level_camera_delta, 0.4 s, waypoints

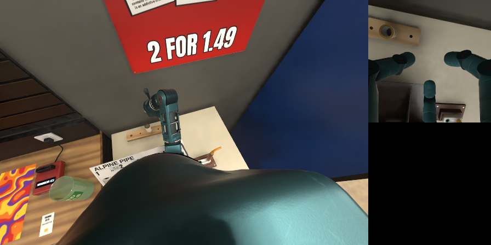R -135 607 403, 0 95 30, 100 1 -2, 46, tips 0 -31 152, 27 16 152, -27 15 152. Base. Camera 856, 0 87 50, 100 0 0

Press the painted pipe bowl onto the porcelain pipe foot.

R422559516485452488499t500500500i500500500m501500500
